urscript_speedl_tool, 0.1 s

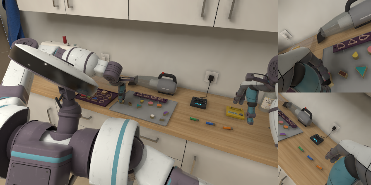R 437 389 596, 0 100 0, 16 0 99, 119, tips 21 -14 152, 30 130 154, 6 130 155. L -96 558 947, 0 100 0, -4 0 -100, 13, tips 22 -41 153, 34 -76 154, 10 -74 155. Base. Camera 623, 1 48 88, 100 -3 0

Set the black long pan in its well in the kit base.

speedl(in_tool([0.000, 0.000, 0.000, 0.00, 0.00, 0.00]), a=5) # right
rq_move(0) # right
set_thumb([0.000, 0.000, 0.000]) # right
set_index([0.000, 0.000, 0.000]) # right
set_middle([0.000, 0.000, 0.000]) # right
speedl(in_tool([-0.245, -0.132, 0.006, 0.00, -0.02, 0.52]), a=5) # left
rq_move(255) # left
set_thumb([0.000, 0.000, 0.000]) # left
set_index([0.000, 0.000, 0.000]) # left
set_middle([0.000, 0.000, 0.000]) # left
set_base([0.000, 0.000, 0.00])
